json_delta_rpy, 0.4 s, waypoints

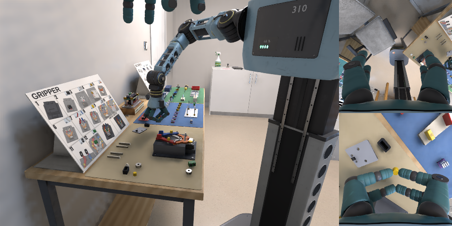R 302 -458 37, 0 0 -100, -99 -14 0, 8, tips 19 -12 109, 19 12 109, -19 7 108, -19 -7 108. L 563 86 448, 0 0 -100, 0 -100 0, 112, tips 19 66 131, 19 -66 131, -19 -66 131, -19 66 131. Base. Camera 695 350 401, -47 -82 -33, -87 50 0

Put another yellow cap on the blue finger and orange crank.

{"right": {"position": {"x": -10.5, "y": 92.9, "z": 30.8}, "rotation": {"roll": 0.0, "pitch": 0.3, "yaw": 36.2}, "grip": 0.00, "thumb": {"thumb_x": 0.0, "thumb_y": 1.2, "thumb_z": -0.6}, "index": {"index_x": 0.0, "index_y": -2.8, "index_z": -1.7}, "middle": {"middle_x": 0.0, "middle_y": -1.5, "middle_z": -1.0}, "ring": {"ring_x": 0.0, "ring_y": 1.5, "ring_z": -1.0}}, "left": {"position": {"x": -0.2, "y": 0.0, "z": 0.1}, "rotation": {"roll": -0.1, "pitch": -0.1, "yaw": 0.0}}, "base": {"forward": 0.1, "left": 0.0, "turn_left": 0.0}}
